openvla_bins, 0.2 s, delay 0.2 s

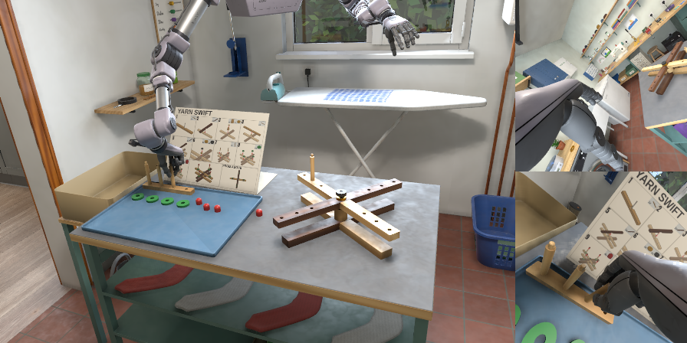R -322 6 1535, 7 91 40, 40 -40 83, 6, tips 15 37 123, 21 58 125, 5 58 125, -11 40 62, -27 38 56. L 533 -460 1558, 30 95 4, 1 -5 100, 96, tips 15 12 123, 26 -105 124, 5 -106 125, -16 -106 122, -40 -102 103. Base. Camera 691, -7 -91 -41

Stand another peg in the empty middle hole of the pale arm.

131 112 112 129 139 134 0 128 128 128 128 128 128 128 128 128 128 129 126 128 128 128 128 128 128 128 128 128 255 128 128 128 128 128 128 128 128 128 128 128 128 128 128 128 128 128 128
